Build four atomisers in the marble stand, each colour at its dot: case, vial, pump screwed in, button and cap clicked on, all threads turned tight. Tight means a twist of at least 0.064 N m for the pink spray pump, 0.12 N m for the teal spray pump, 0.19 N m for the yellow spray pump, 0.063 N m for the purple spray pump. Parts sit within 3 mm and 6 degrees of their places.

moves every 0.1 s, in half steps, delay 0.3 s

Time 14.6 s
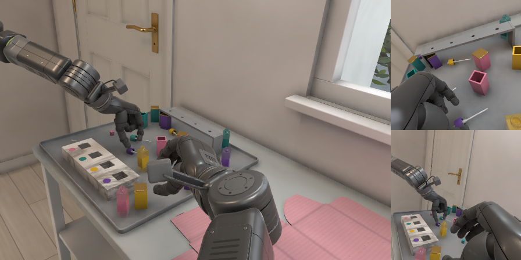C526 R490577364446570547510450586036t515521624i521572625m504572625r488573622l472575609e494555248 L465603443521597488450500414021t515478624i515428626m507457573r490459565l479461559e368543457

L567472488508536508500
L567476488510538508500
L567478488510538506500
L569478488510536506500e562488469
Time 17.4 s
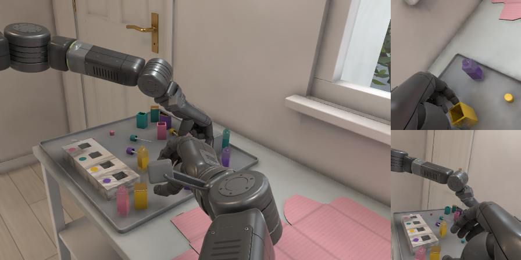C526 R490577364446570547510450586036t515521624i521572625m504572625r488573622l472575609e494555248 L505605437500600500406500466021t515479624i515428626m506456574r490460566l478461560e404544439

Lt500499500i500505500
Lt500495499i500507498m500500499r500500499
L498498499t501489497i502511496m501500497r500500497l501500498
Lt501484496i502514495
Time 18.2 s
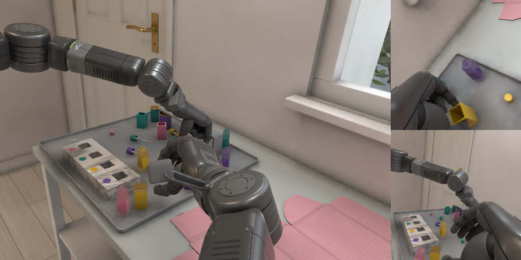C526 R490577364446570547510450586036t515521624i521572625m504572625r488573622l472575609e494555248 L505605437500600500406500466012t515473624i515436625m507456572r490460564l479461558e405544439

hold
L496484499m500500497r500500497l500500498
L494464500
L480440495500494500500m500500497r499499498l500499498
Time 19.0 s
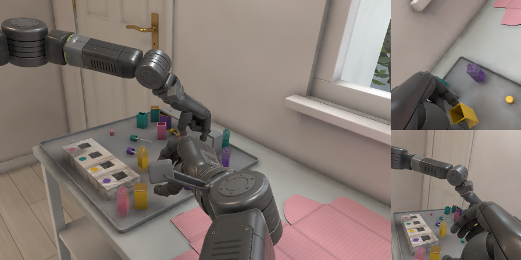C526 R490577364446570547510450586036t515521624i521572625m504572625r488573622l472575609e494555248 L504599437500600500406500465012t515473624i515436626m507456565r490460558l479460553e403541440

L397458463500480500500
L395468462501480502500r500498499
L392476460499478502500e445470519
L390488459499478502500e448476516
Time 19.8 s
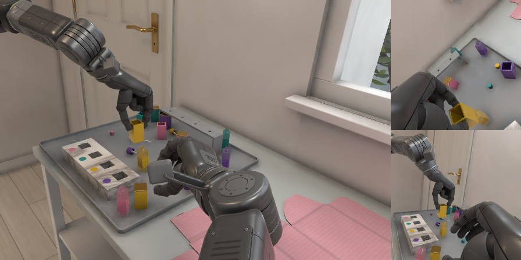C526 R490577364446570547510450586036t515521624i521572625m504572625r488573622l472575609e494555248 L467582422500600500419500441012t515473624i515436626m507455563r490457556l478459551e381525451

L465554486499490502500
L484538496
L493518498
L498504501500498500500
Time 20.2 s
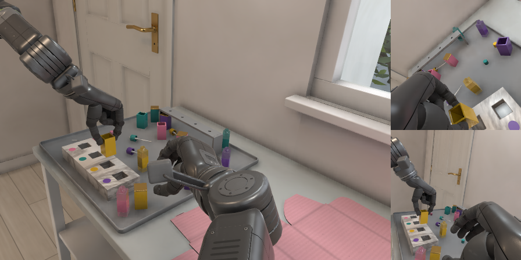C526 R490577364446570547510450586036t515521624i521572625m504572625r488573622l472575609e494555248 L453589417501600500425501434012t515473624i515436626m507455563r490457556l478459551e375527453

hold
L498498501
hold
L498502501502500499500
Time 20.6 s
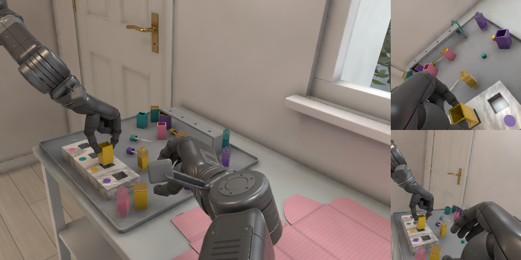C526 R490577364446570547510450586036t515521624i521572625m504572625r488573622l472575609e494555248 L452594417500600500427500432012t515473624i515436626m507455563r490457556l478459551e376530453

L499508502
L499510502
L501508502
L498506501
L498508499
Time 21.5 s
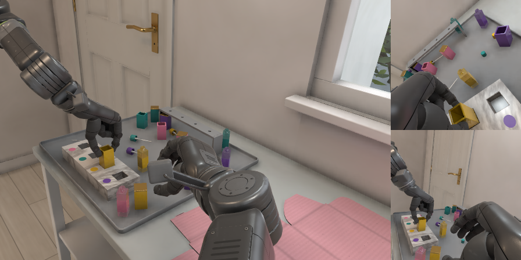C526 R490577364446570547510450586036t515521624i521572625m504572625r488573622l472575609e494555248 L452597417500600501427500432012t515473624i515436626m507455563r490457556l478459551e377532453

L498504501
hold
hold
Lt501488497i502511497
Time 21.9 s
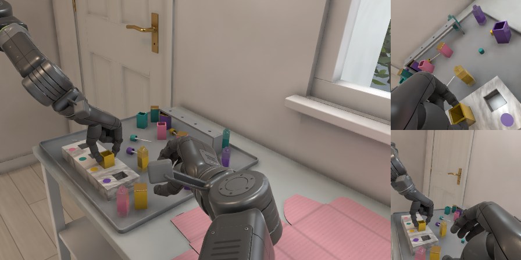C526 R490577364446570547510450586036t515521624i521572625m504572625r488573622l472575609e494555248 L452601417500600501427500432012t515473624i515436626m507455563r490457556l478459551e378533453

Lt500496499i500504499
Lt500501500i500499500
Lt500501500i500499500
Lt500502500i500498500
Lt500502500i500498500
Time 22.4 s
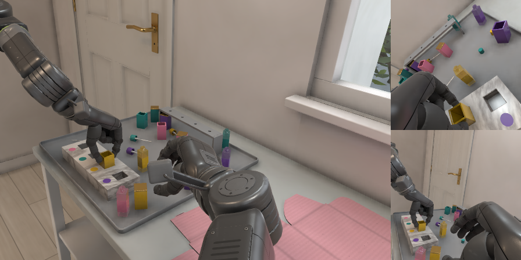C526 R490577364446570547510450586036t515521624i521572625m504572625r488573622l472575609e494555248 L452601417500600501427501432013t515473624i515436626m507455563r490457556l478459551e378533453

Lt500505500i500494500m500500502r500501501l500501501
Lt500504500m500501506r500501502l500501504
Lt500502500i500496499m500502507r500502506l500501503
Lm500501507r500501504l501502503
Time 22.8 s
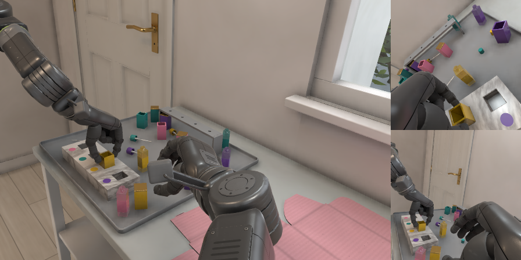C526 R490577364446570547510450586036t515521624i521572625m504572625r488573622l472575609e494555248 L452601417500600501427501432017t515476625i515433626m507455563r490457556l478459551e378533453

Lt500499500m499500505r500503504l501502503
Lm499500504r500502503l501501503
L498494501t500501500r500501503
L502476499502502501500t500501500l500500502
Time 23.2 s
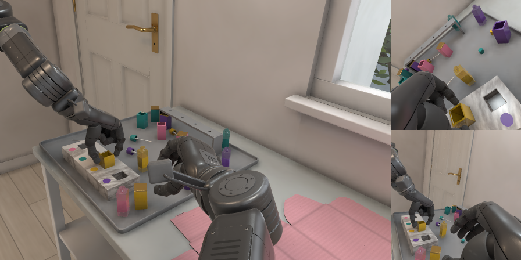C526 R490577364446570547510450586036t515521624i521572625m504572625r488573622l472575609e494555248 L452601417500600501427501432022t515479625i515428625m507457571r490459561l478461555e378533453

L514456496502508501500r500499502
L539452490505520503500
L564462483505532505500l500499501
L579476479508538506500e555480473
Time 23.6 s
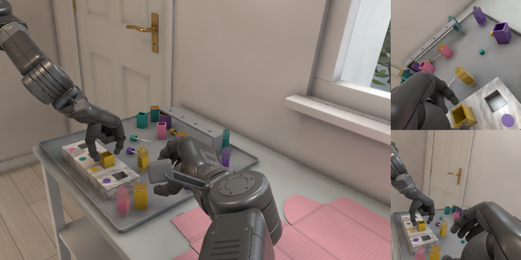C526 R490577364446570546510450586036t515521624i521572625m504572625r488573622l472575609e494555248 L452599417500600501426501432022t515479625i515427625m506457574r490461564l479462559e378532453

L579484479510540506500r500500501
L573488481512540505500
L570490482511540503500
L570492482509540504500
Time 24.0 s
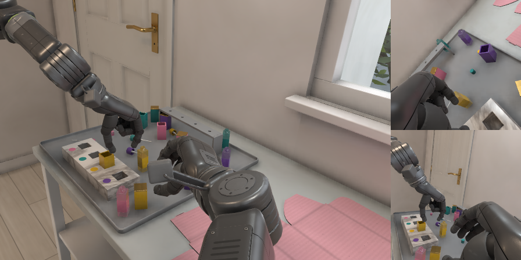C526 R490577364446570547510450586036t515521624i521572625m504572625r488573622l472575609e494555248 L465592414497600506414500449022t515479625i515427625m506457574r490460566l478461560e384528450

L572494481509540502500
L572496481511540501500e544502472
L573498481512540499500e546504469
L575500480512540499500e550506464
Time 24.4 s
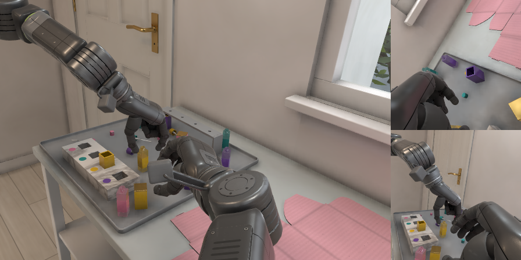C526 R490577364446570546510450586036t515521624i521572625m504572625r488573622l472575609e494555248 L477591411496599513405500470022t515479625i515427625m506457574r490460566l478461560e393527445

L575506480510538499500
L562512486508532500500
L545518490506524498500
L524512496503514497500
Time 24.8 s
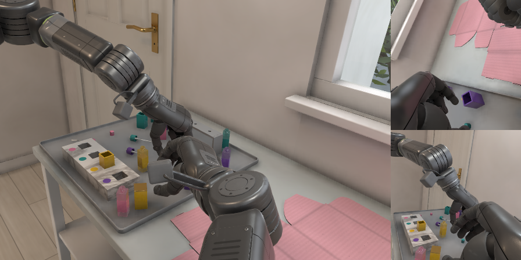C526 R490577364446570546510450586036t515521624i521572625m504572625r488573622l472575609e494555248 L494591407500598522400500500022t515479625i515427625m506457574r490460566l478461560e402528439

L508504498501506498500
L498498501
hold
hold
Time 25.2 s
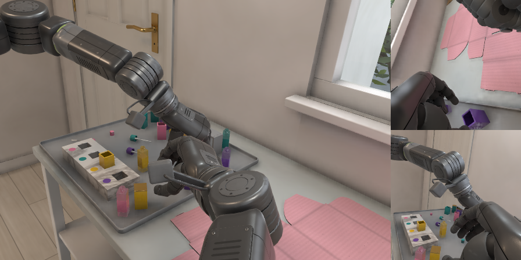C526 R490577364446570546510450586036t515521624i521572625m504572625r488573622l472575609e494555248 L503594405503597525401500514022t515479625i515427625m506457574r490460566l478461560e409531434

hold
hold
L496498501
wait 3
L497518505500502500500
L499536511
L499546513
L499538513
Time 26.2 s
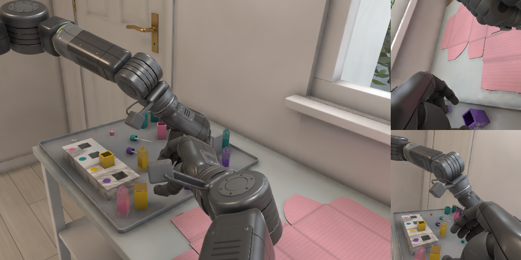C526 R490577364446570547510450586036t515521624i521572625m504572625r488573622l472575609e494555248 L502594406504597525401500514022t515479625i515427625m506457574r490460566l478461560e408531435

L498530509e502514499
L498522507
L499512502
hold
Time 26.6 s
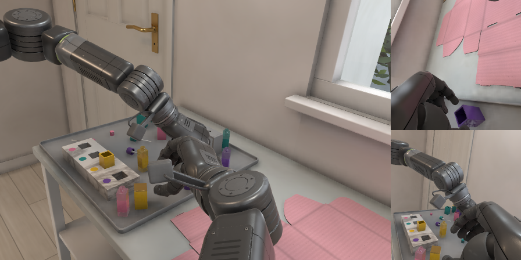C526 R490577364446570546510450586036t515521624i521572625m504572625r488573622l472575609e494555248 L503602408504597525401500515022t515479625i515427625m506457574r490460566l478461560e409536435

hold
Lt500497500i500502500
Lt500494500i500504500
Li500504500
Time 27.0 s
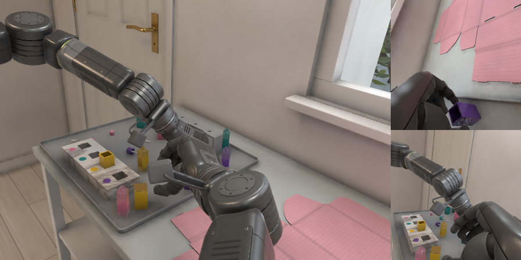C526 R490577364446570547510450586036t515521624i521572625m504572625r488573622l472575609e494555248 L503605409504597525401500515022t515479625i515427625m506457574r490460566l478461560e409538435

Lt500495500i500504500
Lt500496500i500504500
Lt500495500i500504500
Lt500500499i500502500
Lt500495499i500505499r500500499l501500499
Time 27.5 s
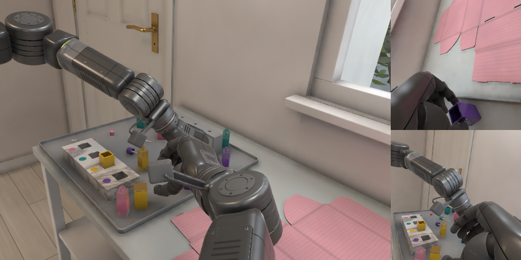C526 R490577364446570547510450586036t515521624i521572625m504572625r488573622l472575609e494555248 L503605409504597525401500515014t515473625i515431625m506457574r490460566l478461560e409538435

Lt501490497i501510497m500500497r500500497l501500497
Lt502486496i502514496
Lm500500497r500500497l501500497
Lt501486496m500500497r500500497
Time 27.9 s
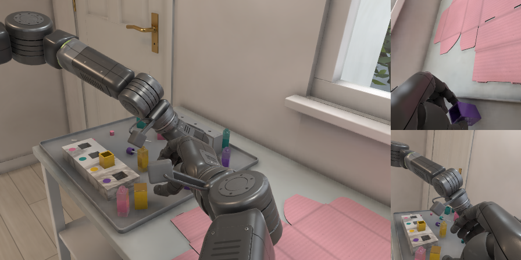C526 R490577364446570547510450586036t515521624i521572625m504572625r488573622l472575609e494555248 L503605409504597525401500515011t515471624i515433625m506457574r490460566l479461559e409538435

Lm500500497r500500497l500500498
Lm500500497r500500497l500500498
Lm500500497r500500497l500500498
hold
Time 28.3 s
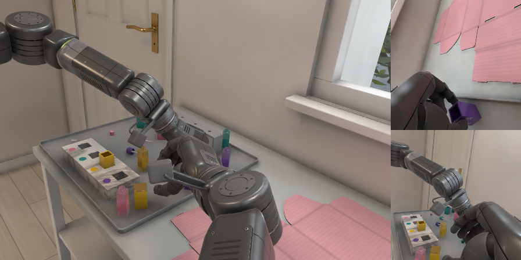C526 R490577364446570547510450586036t515521624i521572625m504572625r488573622l472575609e494555248 L503605409504597525401500515010t515470624i516433625m506457570r490460562l479461556e409538435

L494486500500502500500m501500497r500499498l500499498
L485464500500508500500
L464450497500518500500
L433452495500530500500m500499499r499499499l500499499
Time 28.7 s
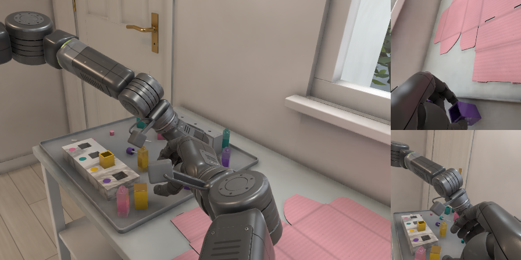C526 R490577364446570547510450586036t515521624i521572625m504572625r488573622l472575609e494555248 L503605409504597525401500515010t515470624i516433625m506457566r491460559l479461553e409538435

L412460494500538500500e426470550
L406470496500540500500e420478550
L408476495500542500500m500499499r500499499l500499499e422482543
L407484493498542501500
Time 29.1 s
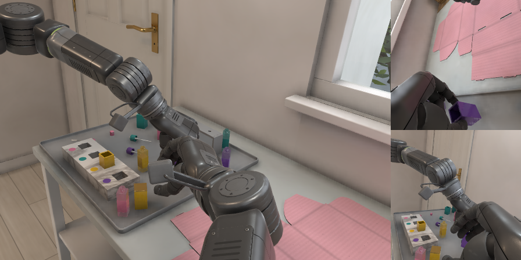C526 R490577364446570547510450586036t515521624i521572625m504572625r488573622l472575609e494555248 L495597408507597525404500529010t515470624i516433625m507456564r490459557l479459552e403533440

L408486495498542501500
L403492494499542502500
L412500494501538502500
L429512496500530500500
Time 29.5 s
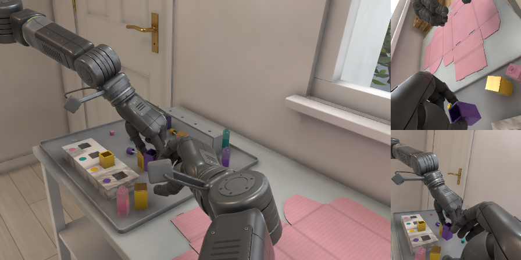C526 R490577364446570547510450586036t515521624i521572625m504572625r488573622l472575609e494555248 L478593407514596522416500554011t515470624i516433625m507455563r490458556l478458551e387530449

L454516498498520501500
L477510498
hold
hold
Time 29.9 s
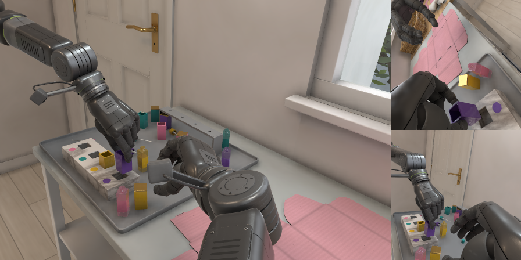C526 R490577364446570547510450586036t515521624i521572625m504572625r488573622l472575609e494555248 L463594406519596518430500571011t515470624i516433625m507455563r490458556l478458551e374532454

L498498501
hold
L499502502501500504500
L501508502502498506500
L501510502
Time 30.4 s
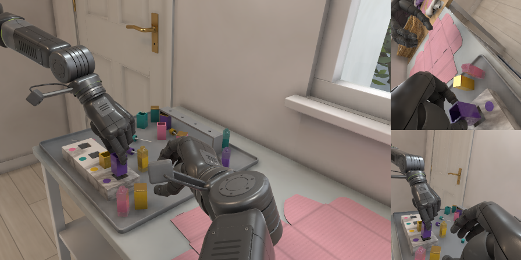C526 R490577364446570547510450586036t515521624i521572625m504572625r488573622l472575609e494555248 L461594406519597517432500573011t515470624i516433625m507455563r490458556l478458551e371533455

L500508500
L498508501e504498499
L498508501
L496514501
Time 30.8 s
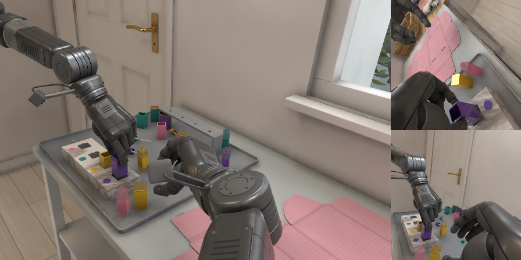C526 R490577364446570547510450586036t515521624i521572625m504572625r488573622l472575609e494555248 L462596406516597518431498573011t515470624i516433625m507455563r490458556l478458551e373533455

L498518501
L496520499
L498514501
hold
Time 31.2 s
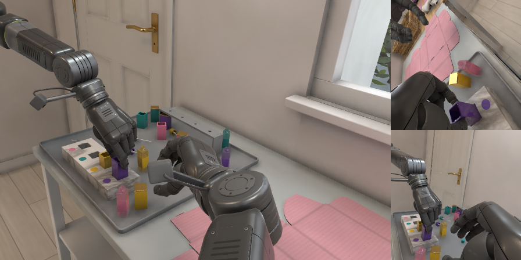C526 R490577364446570547510450586036t515521624i521572625m504572625r488573622l472575609e494555248 L462598406516597518431498572011t515470624i516433625m507455563r490458556l478458551e373533455

Lt502487496r500499500
hold
hold
L498482499
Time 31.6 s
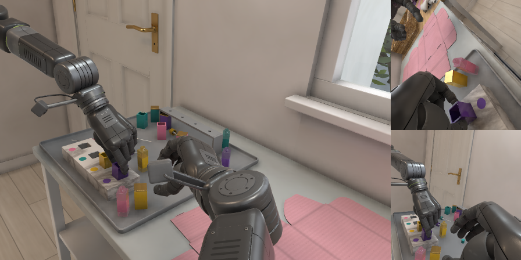C526 R490577364446570547510450586036t515521624i521572625m504572625r488573622l472575609e494555248 L462601406516597518431498572011t515470624i516433625m507455563r490458556l478458551e374535455

L498468499
L498456501
L496458501502500499500
L496474499507498496500
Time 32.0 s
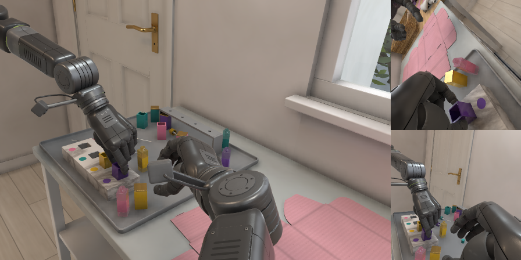C526 R490577364446570547510450586036t515521624i521572625m504572625r488573622l472575609e494555248 L462601406516597518431498572011t515470624i516433625m507455563r490457556l478458551e374535455

L495492495512496491500
L495506495515494488500e501486498
L493506496513494488500
L495502497511496493500
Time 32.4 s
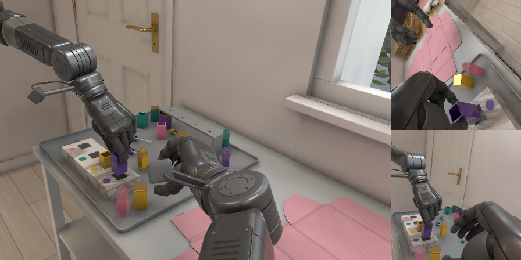C526 R490577364446570547510450586036t515521624i521572625m504572625r488573622l472575609e494555248 L462594406516597519431497572011t515470624i516433625m507455563r490457556l478458551e373531455

hold
hold
hold
L498500501494502502500
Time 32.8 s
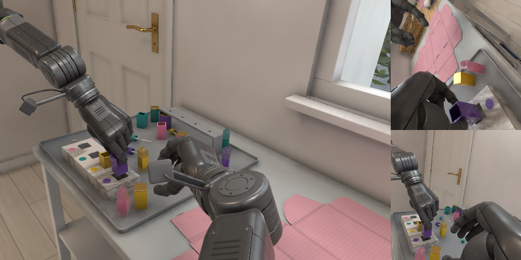C526 R490577364446570547510450586036t515521624i521572625m504572625r488573622l472575609e494555248 L461595406522593529428496569011t515470624i516433625m507455563r490457556l478458551e373530454

L498502501491504504500
L499504502489504505500
L501502502491504504500
L500504500493502504500
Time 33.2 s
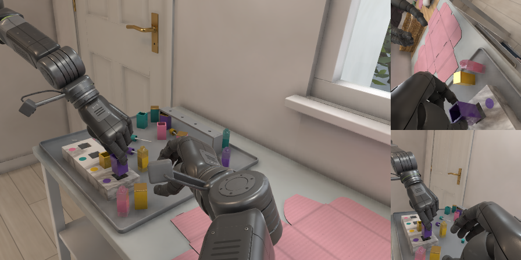C526 R490577364446570547510450586036t515521624i521572625m504572625r488573622l472575609e494555248 L461595406522593529428495569011t515470624i516433625m507455563r490457556l478458551e373530454

L498504501
L496508499
L496508501
L498516499
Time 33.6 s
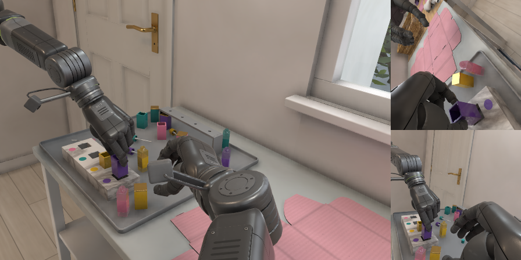C526 R490577364446570547510450586036t515521624i521572625m504572625r488573622l472575609e494555248 L462596406520596522430498571011t515470624i516433625m507455563r490457556l478458551e373531454

L498520501
L498518501
L498512501
hold
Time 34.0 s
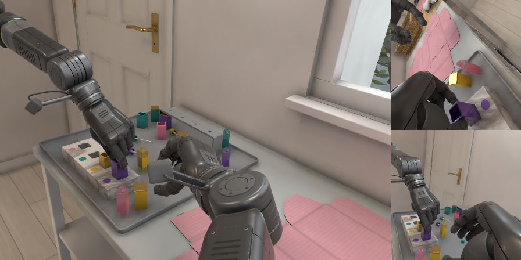C526 R490577364446570547510450586036t515521624i521572625m504572625r488573622l472575609e494555248 L461598406519596522430498571011t515470624i516433625m507455563r490457556l478458551e373532455

hold
hold
Lt501490498i501510498
Lt500497499i500504499
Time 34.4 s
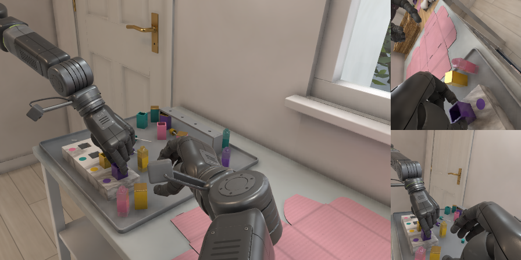C526 R490577364446570547510450586036t515521624i521572625m504572625r488573622l472575609e494555248 L461601406519596522430498571011t515470624i516433625m507455563r490457556l478458551e374534455

Lt500501500i500499500
Lt500501500
Lt500501500i500498500
Lt500502500i500498500
Lt500503500i500497500
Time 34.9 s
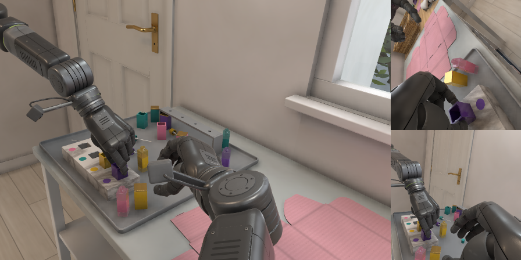C526 R490577364446570547510450586036t515521624i521572625m504572625r488573622l472575609e494555248 L461601406519596522430498571012t515471624i515433625m507455563r490457556l478458551e374534455

Li500498500m500500501
Lt500503500m500501505r500500503l500502503
Lt501503500m500501506r500501504l500501503
L498494501t501504500i500499500m499500506r500502507l501502506
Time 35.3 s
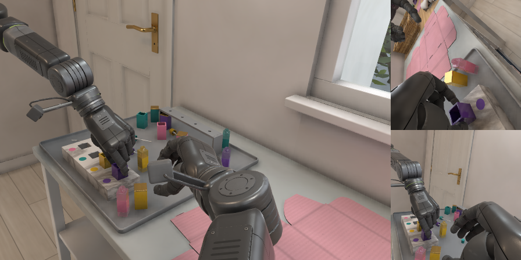C526 R490577364446570547510450586036t515521624i521572625m504572625r488573622l472575609e494555248 L461601406519596522430498571016t515473624i515430625m507455563r490457556l478458551e374534455

L500476506500498500500t500503500m499500506l500501504e496482499
L503456518499492498500i500499500m500500505r499499503l500500503e489472499
L513452550499480498500m500500502r500500502l500500502e484474500
L523462581498466501500m500500502r500500502e482486503
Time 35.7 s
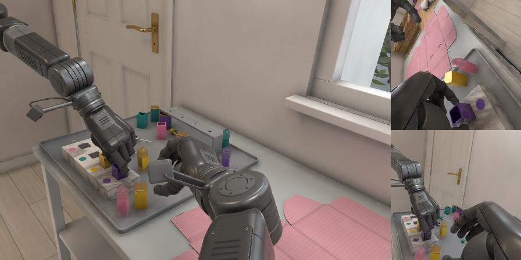C526 R490577364446570547510450586036t515521624i521572625m504572625r488573622l472575609e494555248 L461601406519596522430498571020t515478624i515429625m507456569r490459561l478460554e374534455

L530474598498460501500e490490501
L530482598498458501500r500501501l501500501
L527488594500458500500
L526490592500456500500
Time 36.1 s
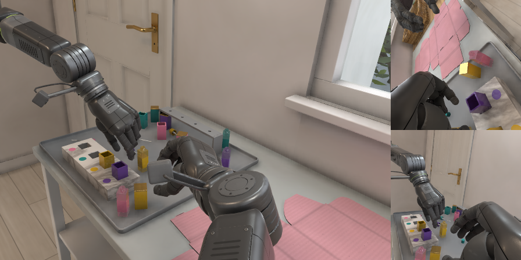C526 R490577364446570547510450586036t515521624i521572625m504572625r488573622l472575609e494555248 L464594414517596523422498563022t515479624i515427625m506456573r490459565l478460558e371530455

L526490590499456498500l500501501
L526494590499458498500e515498496
L528496592499458498500e523498494
L529498594499458498500e527500493
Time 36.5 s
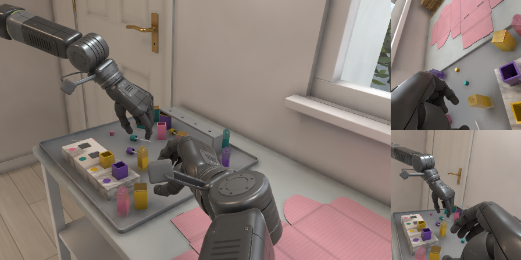C526 R490577364446570547510450586036t515521624i521572625m504572625r488573622l472575609e494555248 L470591433509596526408499538022t515479624i515427625m506456574r490460566l479460559e371529455

L527502596499458498500e529504492
L525506595499462498500
L520512577499470498500
L515514556499478498500
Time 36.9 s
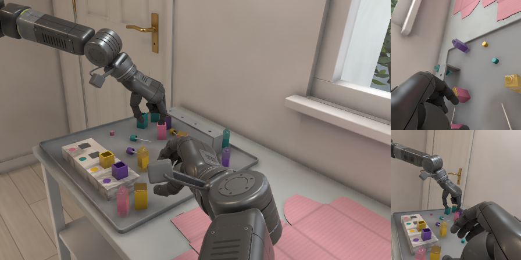C526 R490577364446570546510450586036t515521624i521572625m504572625r488573622l472575609e494555248 L475591450502596526401499511022t515479624i515427625m506456574r490460566l479461560e374529454

L506512530500488500500
hold
L498498501
hold
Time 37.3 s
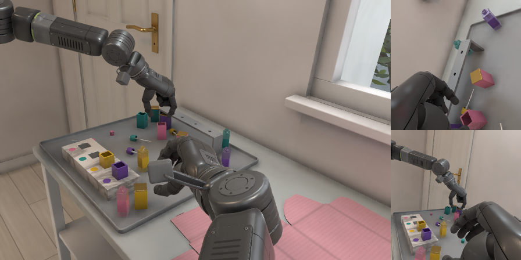C526 R490577364446570546510450586036t515521624i521572625m504572625r488573622l472575609e494555248 L480593466497597525401500490022t515479624i515427625m506456574r490460566l479461560e380531452

hold
L499516504
L499534511502498499500
L497546513
L497540511
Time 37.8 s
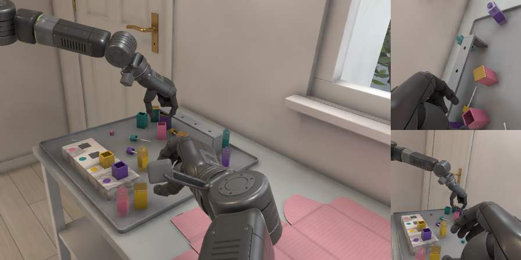C526 R490577364446570547510450586036t515521624i521572625m504572625r488573622l472575609e494555248 L480594467496597525401500488022t515479624i515427625m506456574r490460566l479461560e380532452

L496530507
L497522505e504508499
L497512503
hold
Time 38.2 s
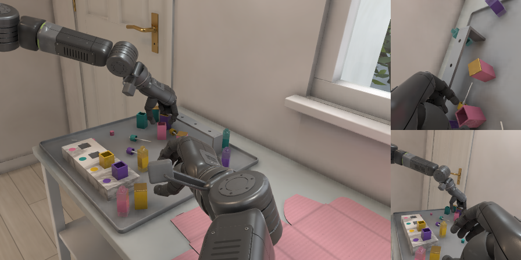C526 R490577364446570546510450586036t515521624i521572625m504572625r488573622l472575609e494555248 L480601469496597526401500487022t515479624i515427625m506456574r490460566l479461560e381536452

hold
Lt500498500i499502500
Lt500496500i499504500
Lt500496500i500505500
